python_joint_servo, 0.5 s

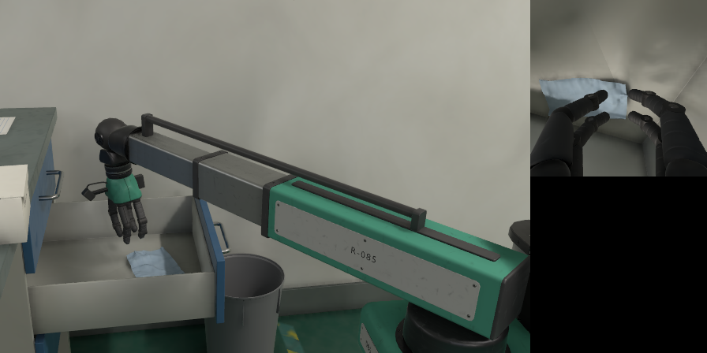R joints 52 164 194 -5 -95 15, 536 -656 495, -12 2 -99, 39 -92 -6, 28, tips 18 -22 147, 18 22 147, -18 22 146, -18 -22 146. Torso joints 410. Camera 459 675 1180, -17 -91 -38, -99 16 4
arm.servo_j([0.909, 0.164, 0.194, -0.080, -1.656, 0.254])
arm.gripper.move(0.028)
arm.move_thumb(0.018, -0.022, 0.147)
arm.move_index(0.018, 0.022, 0.147)
arm.move_middle(-0.018, 0.022, 0.146)
arm.move_ring(-0.018, -0.022, 0.146)
torso.move(0.410)

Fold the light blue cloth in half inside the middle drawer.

arm.servo_j([0.925, 0.151, 0.181, -0.048, -1.602, -0.112])
arm.gripper.move(0.030)
arm.move_thumb(0.018, -0.023, 0.147)
arm.move_index(0.018, 0.023, 0.146)
arm.move_middle(-0.018, 0.023, 0.146)
arm.move_ring(-0.018, -0.023, 0.146)
